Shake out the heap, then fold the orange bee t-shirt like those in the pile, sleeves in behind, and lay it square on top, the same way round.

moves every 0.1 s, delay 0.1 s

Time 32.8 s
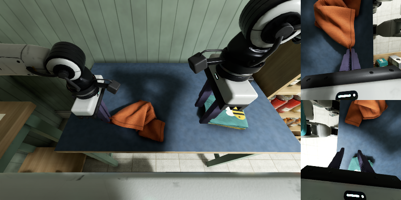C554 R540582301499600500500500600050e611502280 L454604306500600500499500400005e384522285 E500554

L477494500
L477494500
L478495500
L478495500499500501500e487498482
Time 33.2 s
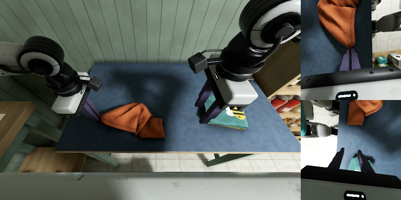C554 R540582301499600500500500600050e611502280 L444601306501600500499500400005e377523277 E500554

L480496500
L482496500
L484497500
L486497500
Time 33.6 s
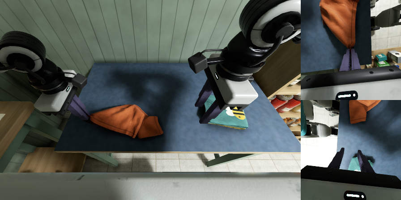C554 R540582301499600500500500600050e611502280 L436599306500600500499500400005e372523269 E500554

L491498500
L495499500
L497500500
hold
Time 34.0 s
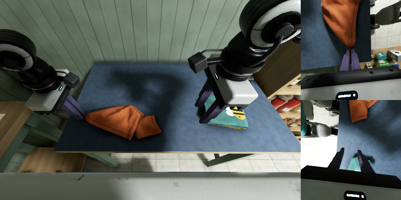C554 R540582301499600500500500600050e611502280 L432598306500600500499500400005e370524265 E500554

hold
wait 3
R498500500500501500500 L500500500500500499500
R496501499 L500500500500500498500
R491502498500501500500 L500500501500501497500
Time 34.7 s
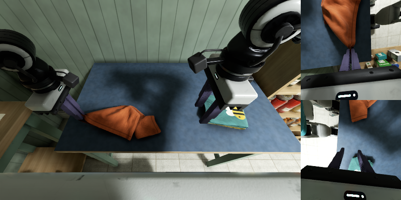C554 R539582301500600500500500600050e611502280 L432598305500600500499500400005e369524265 E500554

R487502498500501500500 L500500501500502496500
R483502498500502500500 L500500501500502495500
R481503497500503500500 L500500501501502494500
R478505497500503500500 L500500501501502493495
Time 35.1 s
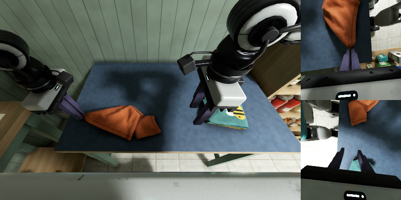C554 R534583300500600500502500600050e606500284 L432598306506600499497500400005e368525262 E500554

R475505497500503500500 L501500500500503492500
R473505496500503500500 L500501501500503492500
R471505496500503500500e470493514 L500500501500503492500
R470506496500504500500e468493513 L501500501501503491500
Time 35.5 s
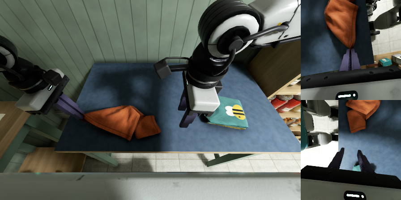C554 R523585298500600500507500600050e595499291 L432598306518598500493501400003e365527256 E500554

R470506496500504500500 L501500501501503491500
R469506495500504501500 L500500501501503492500
R469507495500504501500 L500499501501503493500
R470508496500504500500 L500499501501503493500
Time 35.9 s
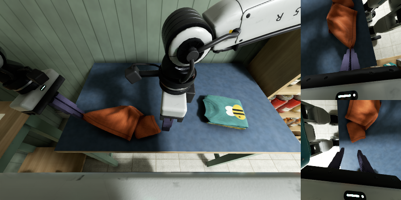C554 R510588296501600500513500599050e581497297 L433598307530595500489503401003e363529250 E500554

R471508496500503500500 L500500501501503493500
R472507496500503501500 L500500501501502494500
R473507496500504501500 L500500501501501496500
R475508497500504501500 L500500500501501497500
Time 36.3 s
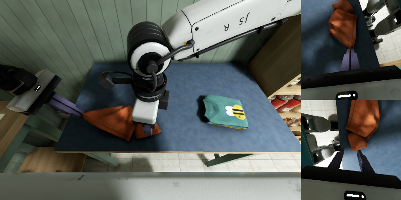C554 R497591294501600500519500598050e567498300 L433598307540592500485506401003e362531246 E500554

R478508498500503500500e476501501 L500500500
R482508498501503500500 L500500500500501499500
R484508498
R487509498500502501500
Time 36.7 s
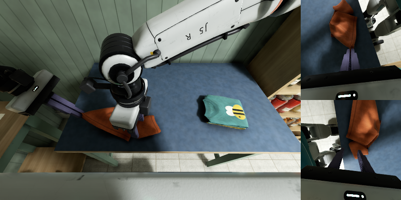C554 R487595293501600500524500597050e555499301 L432598307543590500484507402003e362531245 E500554

R489510499500503501500
R489512499500502500500
R489514499500502500500
R490515499500502500500
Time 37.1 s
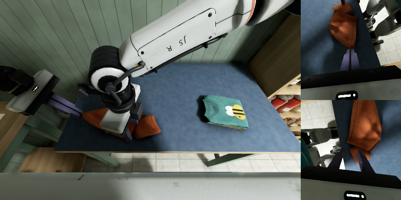C554 R481599292501600500527500596050e549501302 L432598307543590500484507402003e362531245 E500554

R491514499500502500500
R492513499500502500500
R493511500500502501500
R495508500
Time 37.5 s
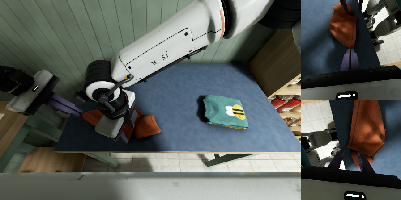C554 R477606292501600500530500595050e543505302 L432598307543590500484507402003e362531245 E500554

R497506500
hold
hold
hold
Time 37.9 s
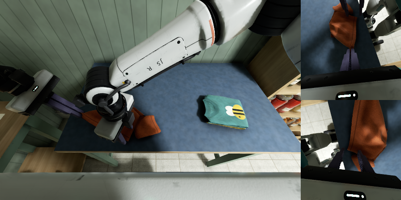C554 R476608292500600499531501595050e542507303 L433598307543590500484507402003e362531245 E500554

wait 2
R500503499
R500506499
R500509500
R499511500501500500500
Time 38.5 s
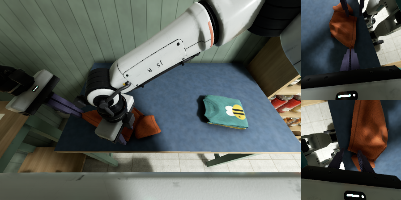C554 R476610292500600499531500595050e542508303 L432598307543590500484507402003e362531245 E500554

R499512499
R500512499
R500510500
R500506500
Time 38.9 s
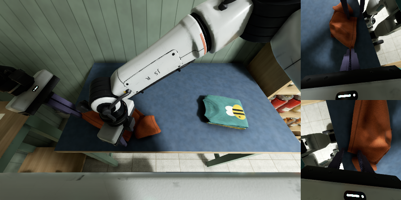C554 R476615291500600500531500595050e540510303 L432598307543590500484507402003e362531245 E500554

R500503500
hold
hold
hold
